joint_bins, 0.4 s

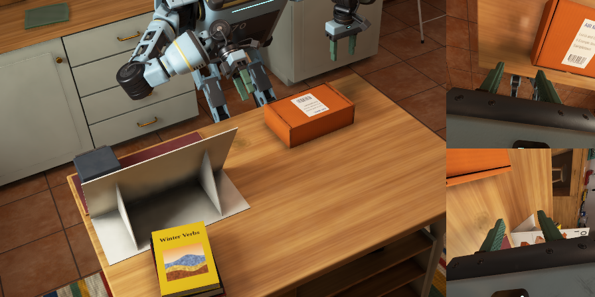R joints 97 50 -57 139 39 -98 -20, 516 -207 182, 76 1 -64, 64 1 76, 60. L joints 139 38 -92 106 103 -93 69, 492 157 187, 1 0 -100, 0 -100 0, 58. Torso joints 311. Base. Camera 1814 -822 1163, -71 28 -64, 43 90 -9

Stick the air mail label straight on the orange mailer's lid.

128 128 128 128 128 128 128 138 133 142 127 132 131 125 119 135 128 128 128 128
